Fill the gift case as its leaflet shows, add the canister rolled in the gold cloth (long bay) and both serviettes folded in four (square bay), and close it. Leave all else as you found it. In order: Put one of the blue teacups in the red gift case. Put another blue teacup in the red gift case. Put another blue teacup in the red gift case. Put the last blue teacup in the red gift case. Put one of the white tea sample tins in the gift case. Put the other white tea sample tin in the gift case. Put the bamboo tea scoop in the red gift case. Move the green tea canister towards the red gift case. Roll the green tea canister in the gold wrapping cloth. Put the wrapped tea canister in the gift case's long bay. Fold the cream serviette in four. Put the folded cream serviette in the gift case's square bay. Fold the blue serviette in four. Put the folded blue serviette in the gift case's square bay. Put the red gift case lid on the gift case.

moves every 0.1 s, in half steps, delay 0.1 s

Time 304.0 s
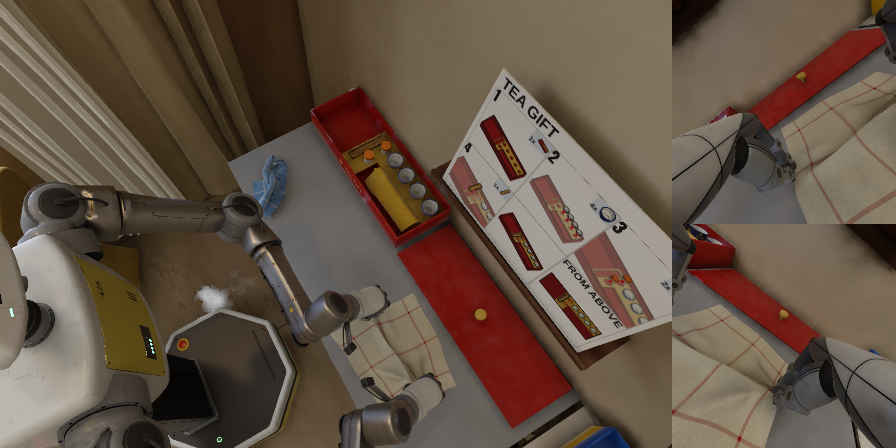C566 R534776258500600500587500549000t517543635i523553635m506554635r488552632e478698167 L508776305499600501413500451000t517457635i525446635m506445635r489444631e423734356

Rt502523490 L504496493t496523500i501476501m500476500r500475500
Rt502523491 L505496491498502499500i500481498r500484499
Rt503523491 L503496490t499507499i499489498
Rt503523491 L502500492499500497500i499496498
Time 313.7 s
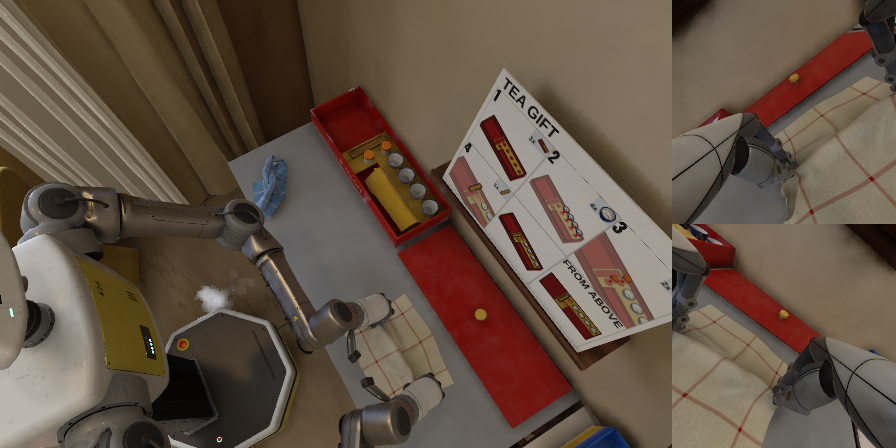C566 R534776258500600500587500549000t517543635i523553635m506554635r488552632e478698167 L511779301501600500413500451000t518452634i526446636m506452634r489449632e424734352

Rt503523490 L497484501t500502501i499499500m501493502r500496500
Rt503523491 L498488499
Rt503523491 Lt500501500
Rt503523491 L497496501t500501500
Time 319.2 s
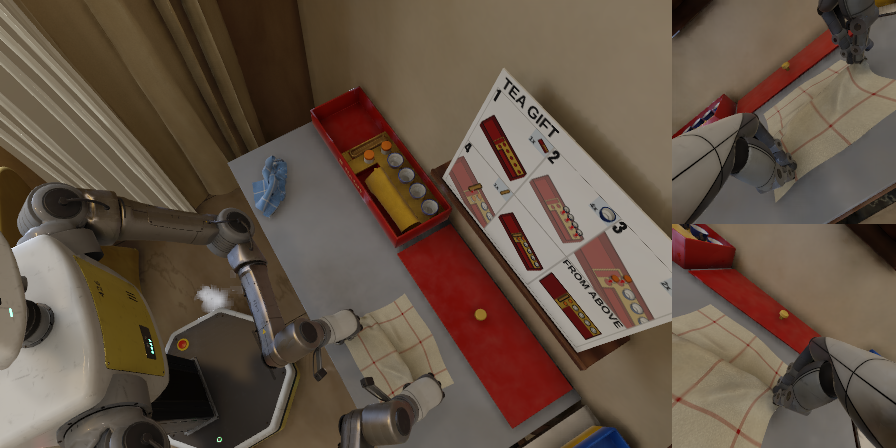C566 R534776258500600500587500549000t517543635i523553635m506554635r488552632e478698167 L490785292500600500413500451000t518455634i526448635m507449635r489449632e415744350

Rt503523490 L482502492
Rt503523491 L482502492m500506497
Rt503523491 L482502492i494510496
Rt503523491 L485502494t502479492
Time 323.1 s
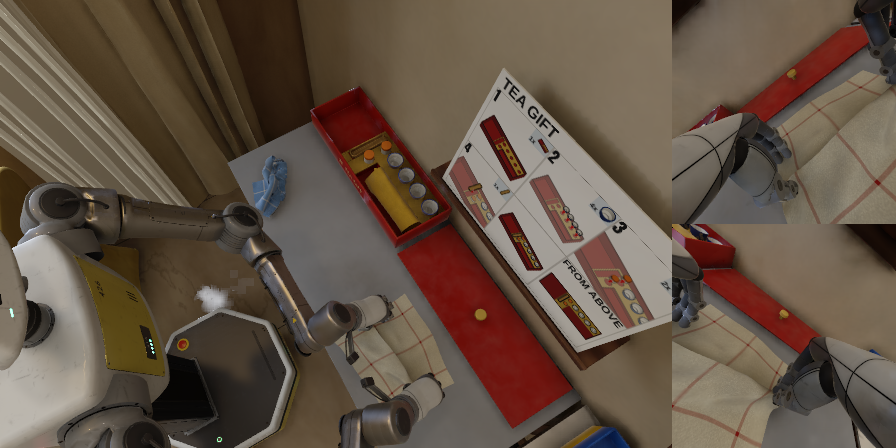C566 R534776258500600500587500549000t517543635i523553635m506554635r488552632e478698167 L509782300498600500413498451033t515474634i525425636m507424635r489424631e423736350

Rt503523490 L498508499
Rt503523491
Rt503523491 L497498501
Rt503523491
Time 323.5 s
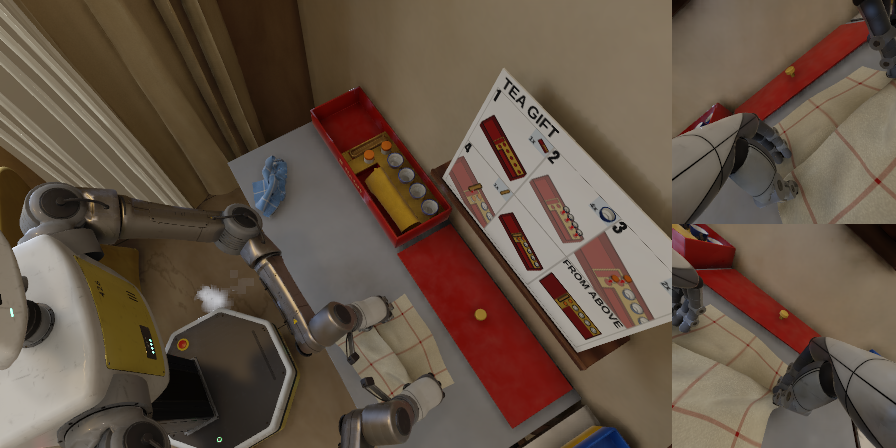C566 R534776258500600500587500549000t517543635i523553635m506554635r488552632e478698167 L509784300498600500413498451033t515474634i525425636m507424635r489424631e422737350

Rt503523491
Rt503523491 L497500501
Rt503523490 L497502501
Rt503523490 L497504501
Rt503523491 L497504501
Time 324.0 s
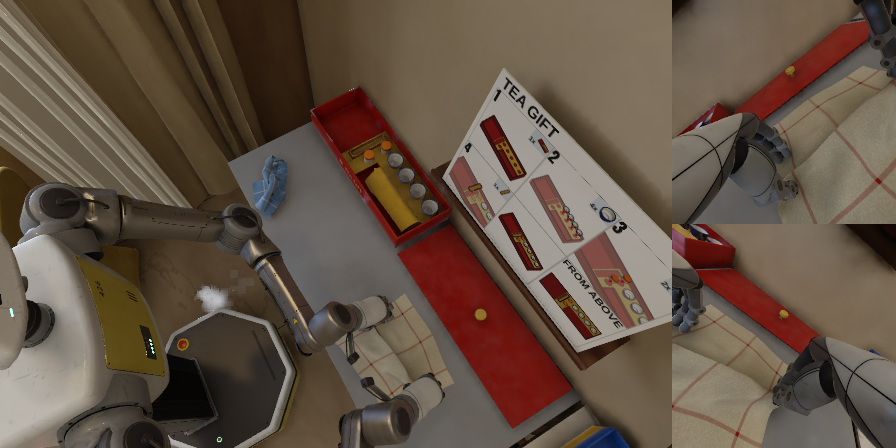C566 R534776258500600500587500549000t517543635i523553635m506554635r488552632e478698167 L509784300498600500413499451033t515474634i525425636m507424635r489424631e422737350

Rt503523491 L496506500
Rt503523491
Rt503523491 L496504500i500499500
Rt503523491
Rt503523490
Rt503523490 L497506501
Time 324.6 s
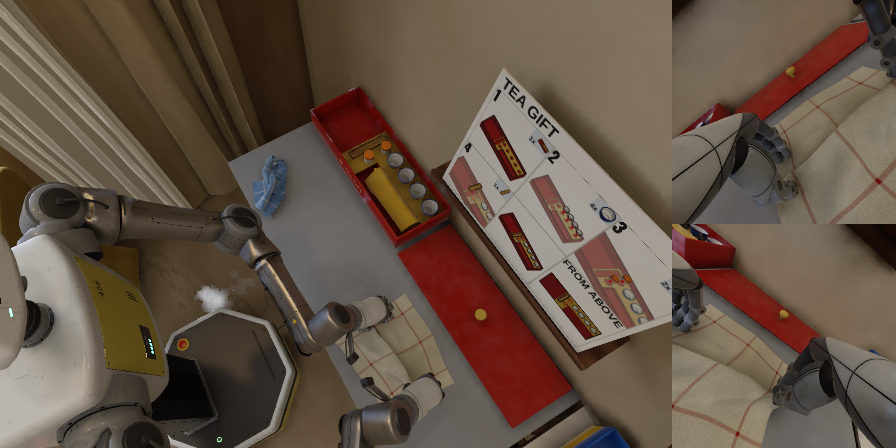C566 R534776258500600500587500549000t517543635i523553635m506554635r488552632e478698167 L509785300499600500413499451033t515474634i525425635m507424635r489424631e422737350

Rt503523491 Lm499500500
Rt503523491 Lt500501500
Rt503523491
Rt503523491
Rt503523491 Lt500499500
Rt503523491 Lt501495500i500502501m500503501r500503500
Rt503523490 L496504500i500503501m501504501r500504500
Rt503523490 Lt501495500i500504500m501505500r500504500
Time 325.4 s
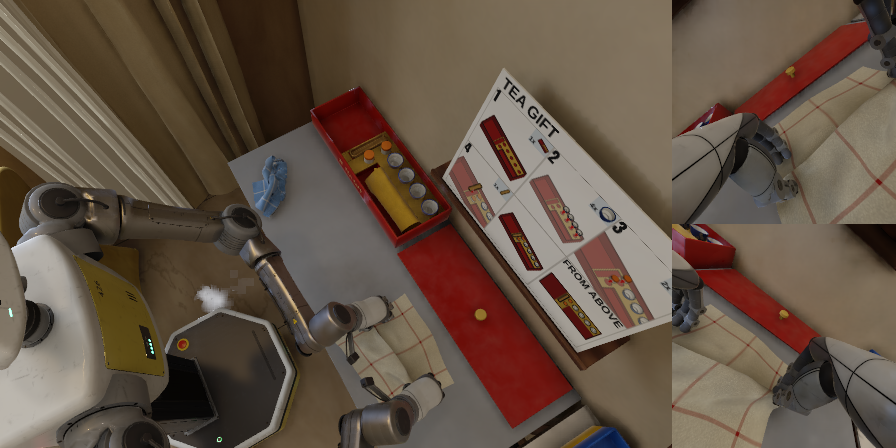C566 R534776258500600500587500549000t517543635i523553635m506554635r488552632e478698167 L509784300499600500413499451030t515472634i525426635m506426635r489426631e422737350

Rt503523490 Lt501495500i500506500m500506500r500504500
Rt503523491 Li500506500m500506500r500504500
Rt503523491 Lt501496500i500505500m500505500r500504500
Rt503523491 L495506502t501496500i500506500m500506500r500504500
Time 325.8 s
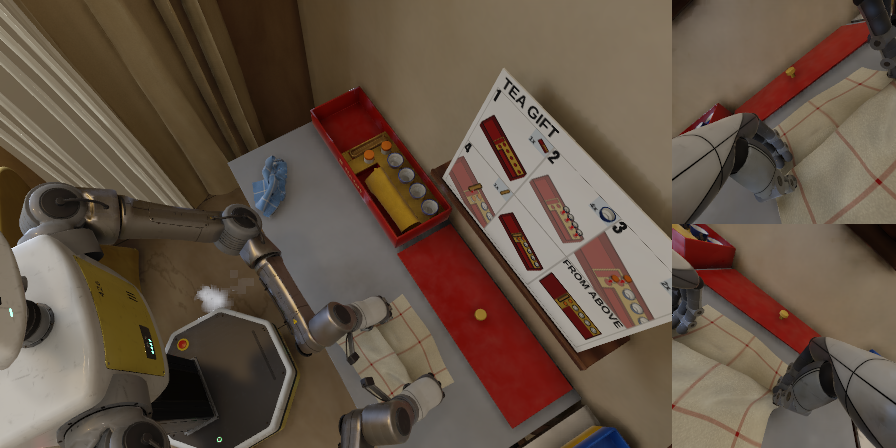C566 R534776258500600500587500549000t517543635i523553635m506554635r488552632e478698167 L509784300499600500413499451018t516466634i525431636m507433636r489431631e422737350

Rt503523491 L495506502499500502500t501496500i500506500m500506500r500504500
Rt503523491 Lt501496500i500506500m500506500r500504500
Rt503523491 Lt501496500i500506500m500506500r500504500
Rt503523490 Lt501495500i500506500m500506500r500504500
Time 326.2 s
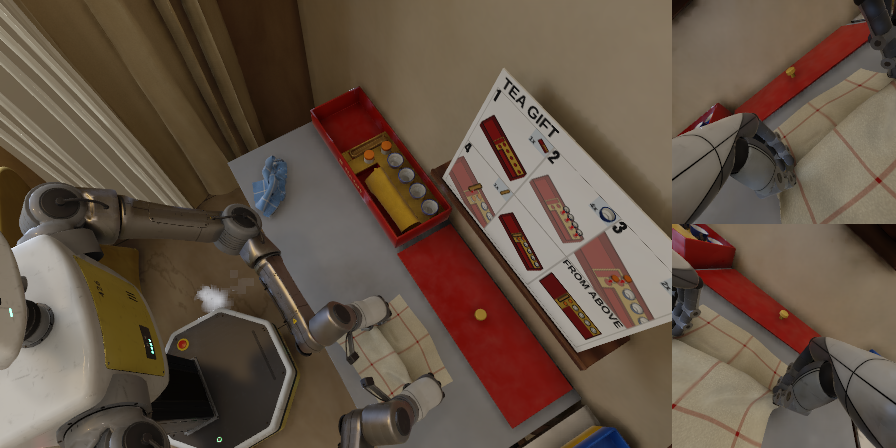C566 R534776258500600500587500549000t517543635i523553635m506554635r488552632e478698167 L509784300499600500413499451007t516462635i525438636m507440636r489436631e422737350

Rt503523490 Lt501495500i500506500m500506500r500504500
Rt503523491 Lt501495500i500506500m500506500r500504500
Rt503523491 Lt501494500i500507499r500504500
Rt503523491 Lt501492499m500504499r500504500
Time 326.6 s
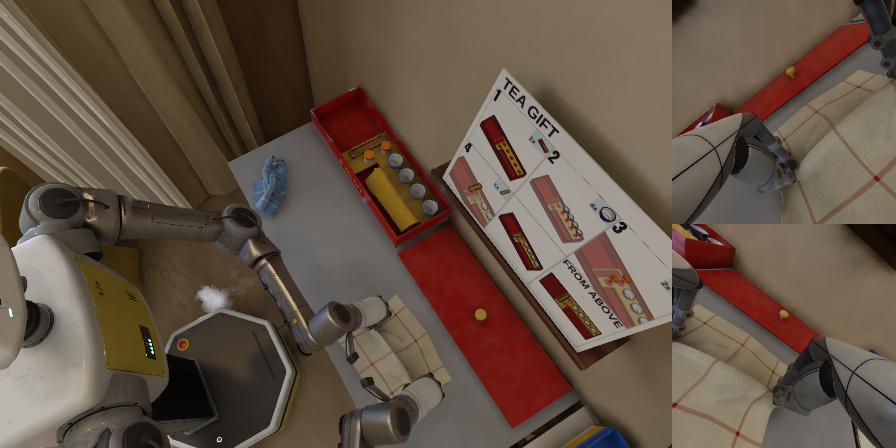C566 R534776258500600500587500549000t517543635i523553635m506554635r488552632e478698167 L509784300499600500413499451000t517459635i525444636m507446636r489441631e422737350

Rt503523491 Lt501493498i499505498r500506500
Rt503523491 Lt501489496i498505498m499504498r500506500
Rt503523491 Lt502486495i498507497m499505497
Rt503523490 Lt501487496i498506498m499505498
